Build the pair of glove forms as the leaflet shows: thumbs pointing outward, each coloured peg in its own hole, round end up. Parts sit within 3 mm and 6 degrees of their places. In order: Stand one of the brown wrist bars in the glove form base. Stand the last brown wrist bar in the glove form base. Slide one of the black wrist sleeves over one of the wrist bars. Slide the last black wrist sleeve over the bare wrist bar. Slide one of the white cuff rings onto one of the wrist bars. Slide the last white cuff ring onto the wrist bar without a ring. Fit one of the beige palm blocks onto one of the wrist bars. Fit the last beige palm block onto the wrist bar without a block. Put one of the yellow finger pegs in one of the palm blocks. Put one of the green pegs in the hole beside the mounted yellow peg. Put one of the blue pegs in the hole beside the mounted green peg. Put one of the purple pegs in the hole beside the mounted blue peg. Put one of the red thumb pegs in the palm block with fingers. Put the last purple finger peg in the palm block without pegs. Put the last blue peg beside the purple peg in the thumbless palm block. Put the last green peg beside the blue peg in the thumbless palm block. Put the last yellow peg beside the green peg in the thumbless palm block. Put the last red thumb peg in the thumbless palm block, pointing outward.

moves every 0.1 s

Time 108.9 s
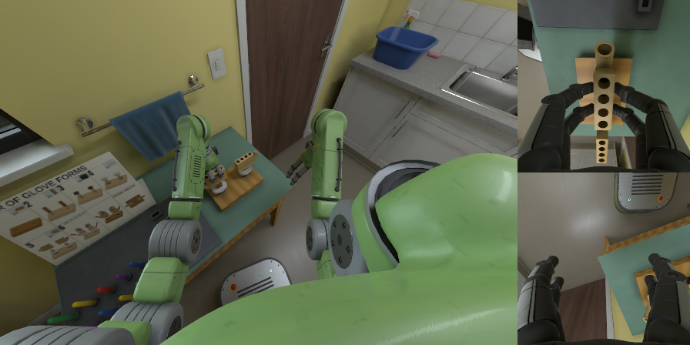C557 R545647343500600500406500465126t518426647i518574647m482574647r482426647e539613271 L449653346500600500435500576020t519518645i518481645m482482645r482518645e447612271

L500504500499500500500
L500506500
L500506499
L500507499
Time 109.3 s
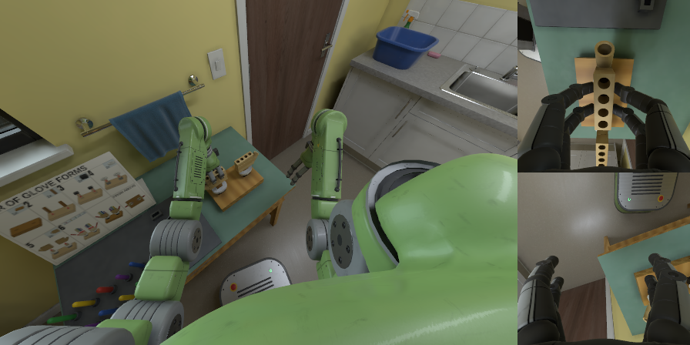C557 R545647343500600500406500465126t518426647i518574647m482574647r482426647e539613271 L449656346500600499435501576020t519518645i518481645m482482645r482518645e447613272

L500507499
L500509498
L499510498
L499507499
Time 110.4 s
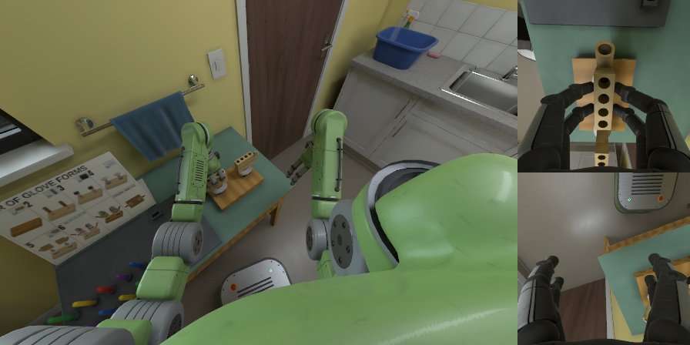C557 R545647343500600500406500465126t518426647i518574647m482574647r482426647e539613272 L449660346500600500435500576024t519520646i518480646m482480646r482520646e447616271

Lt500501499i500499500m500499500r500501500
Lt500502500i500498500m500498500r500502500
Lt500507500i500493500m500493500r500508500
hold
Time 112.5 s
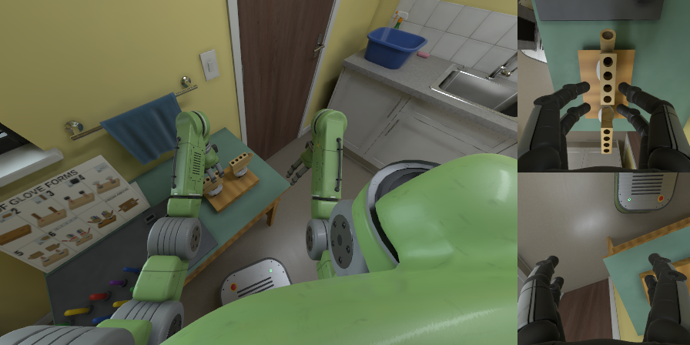C557 R547647343501600500406501465126t518426647i518574647m482574647r482426647e543613273 L450651346501600500435501576040t519528647i518472646m482472647r482529646e450610274

B497452447
B497449443
B497452446
B497460455
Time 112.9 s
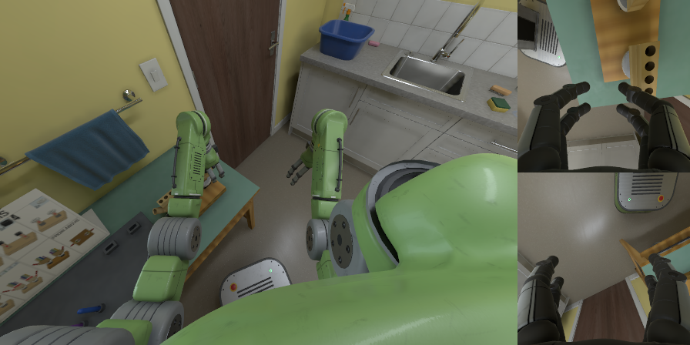C557 R545648342499600500406499465126t518426647i518574647m482574647r482426647e537612270 L448651345499600499435500576040t519528647i518472646m482472647r482529646e445610271

L494499495501500499500 B498471467
B499486483
hold
L495500499
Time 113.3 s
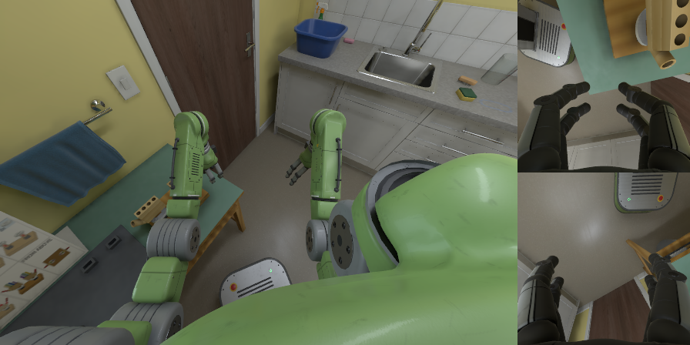C557 R544647343500600500406500465126t518426647i518574647m482574647r482426647e537612271 L447650346500600500435500576040t519528647i518472646m482472647r482529646e444611272

hold
hold
hold
hold
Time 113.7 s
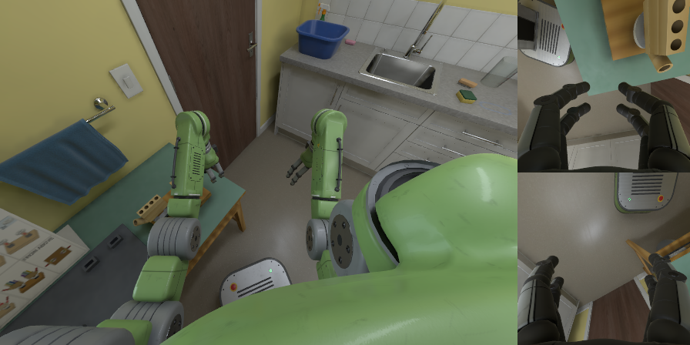C557 R546647343500600500406500465126t518426647i518574647m482574647r482426647e540613271 L449651346500600500435500576040t519528647i518472646m482472647r482529646e447610272

hold
hold
hold
L492495495t500499500m500501500
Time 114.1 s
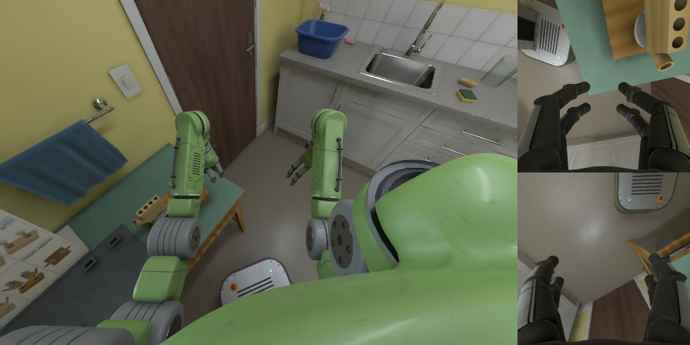C557 R545647343500600500406500465126t518426647i518574647m482574647r482426647e539613271 L449651346500600500435500576040t519528647i518472646m482472647r482529646e447610272

L485490491t500496500i500504501m500504500r500496501
L473491484501499499500m500504500
L462494477t499500500i500501500m500501500r500499500
L455497472501499499500t500494499i500508498m500509498r500492498
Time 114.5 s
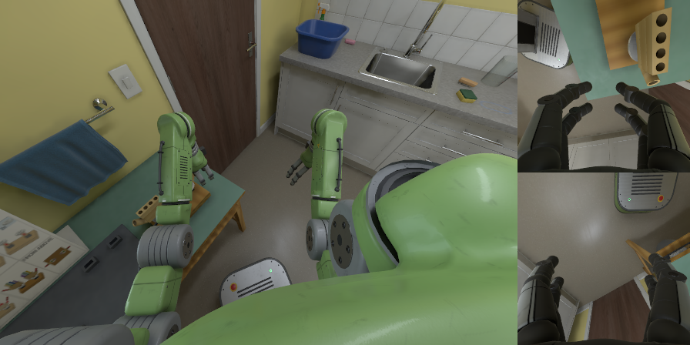C557 R545647343500600500406500465126t518426647i518574647m482574647r482426647e539612271 L438647340501600501435500576034t519525647i518475647m482475647r482526647e442610266

L453499470501499499500t500499500i500501500m500501500r500498500
L453502468500498499500
L454503467500498499500
L455504466501499499500r500501500
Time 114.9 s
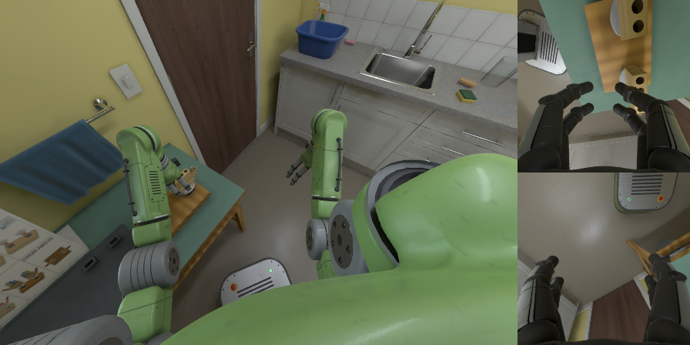C557 R545647343500600500406500465126t518426647i518574647m482574647r482426647e539613272 L421647329503600503433500574030t519523646i518477647m482477647r482523647e437611256

L456505464501499499500
L458505462501498499500
L459505461501498499500
L460506460500498499500
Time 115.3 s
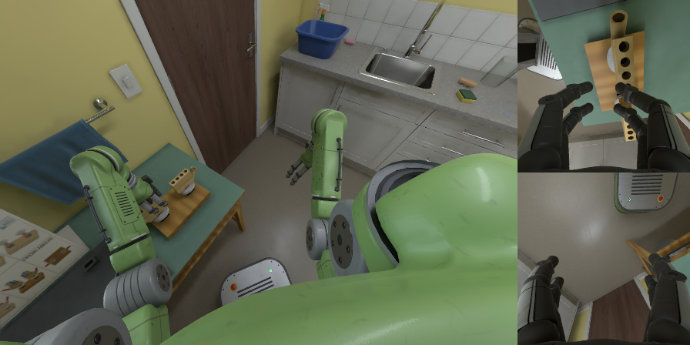C557 R545647343500600500406500465126t518426647i518574647m482574647r482426647e539612272 L402649314506600506431500573031t519524647i518476647m482476647r482524647e434613246

L461506459500498499500
L463507458501498499500
L465507457501498499500e496504485
L467507455501498499500e496504487
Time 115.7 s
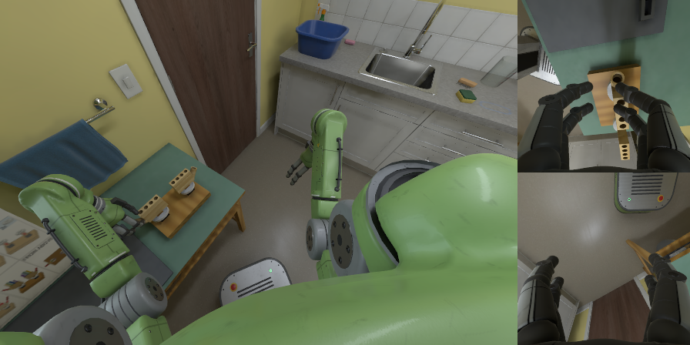C557 R545647343500600500406500465126t518426647i518574647m482574647r482426647e539613272 L386652297508599508429500571031t519524647i518476647m482476647r482524647e432614239

L468507453501498499500
L470507452501498499500
L472508452501498499500
L474508451501498499500e494502490
